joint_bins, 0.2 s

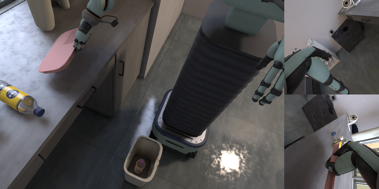R joints -6 87 -23 101 45 -39 48, 379 -567 918, 0 -34 -94, 100 1 0, 0, tips 14 36 102, 14 43 102, 6 38 53. L joints 123 34 -105 96 102 -71 111, 503 -18 1167, 0 0 -100, -100 0 0, 81, tips 13 10 103, 18 -89 104, 3 -89 105. Torso joints 343. Camera 844 -186 1433, -58 -12 -80, -37 92 13

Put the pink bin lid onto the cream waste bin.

124 133 135 141 120 110 142 0 128 128 128 128 127 128 128 128 128 128 128 128 128 128 128 128 255 128 128 128 128 128 128 128 128 128 128
